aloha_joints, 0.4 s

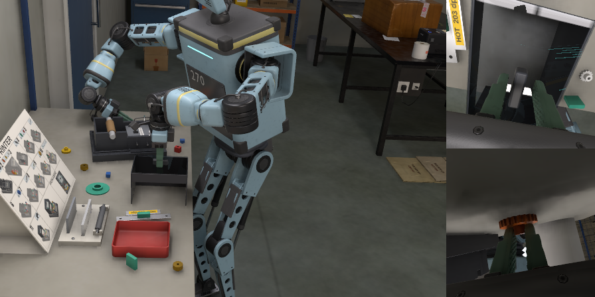R joints 88 67 -120 90 128 -86 38, 225 -380 23, -73 43 -53, -51 -86 0, 13. L joints 102 45 -100 122 82 -81 46, 378 181 132, -1 0 -100, -52 -86 0, 32. Torso joints 488. Base. Camera 1130 1573 959, -53 -73 -44, -83 56 7
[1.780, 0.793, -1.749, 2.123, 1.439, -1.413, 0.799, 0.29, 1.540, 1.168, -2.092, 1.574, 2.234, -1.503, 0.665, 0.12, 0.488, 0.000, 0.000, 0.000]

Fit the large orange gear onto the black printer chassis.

[1.844, 0.800, -1.703, 2.105, 1.530, -1.470, 0.797, 0.30, 1.628, 1.257, -2.050, 1.702, 2.212, -1.578, 0.714, 0.00, 0.489, 0.000, 0.000, 0.000]
